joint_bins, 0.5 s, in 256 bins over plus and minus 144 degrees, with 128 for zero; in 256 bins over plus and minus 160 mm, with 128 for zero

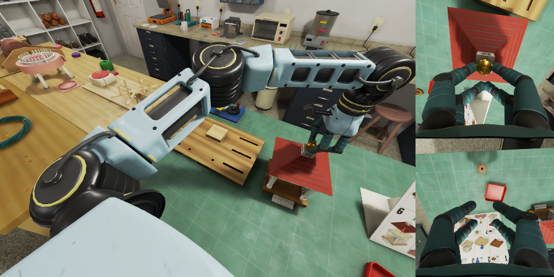R joints 146 79 -121 112 -71 109 114, 379 -369 319, 0 0 -100, -17 99 0, 26, tips 19 -22 131, 19 21 131, -19 22 131, -19 -21 131. L joints 104 8 -99 61 -74 91 79, 548 19 233, 0 0 -100, 89 45 0, 19, tips 19 16 130, 19 -18 131, -19 -5 128, -19 5 128. Torso joints 751. Base. Camera 112 52 590, 49 46 -74, 68 -73 0

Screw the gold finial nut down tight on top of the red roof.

128 128 128 128 128 128 128 59 128 128 128 128 128 128 128 128 128 128 128 128 127 130 131 133 126 129 89 9 128 128 128 128 128 128 128 128 128 128 128 128 128 128 128 128
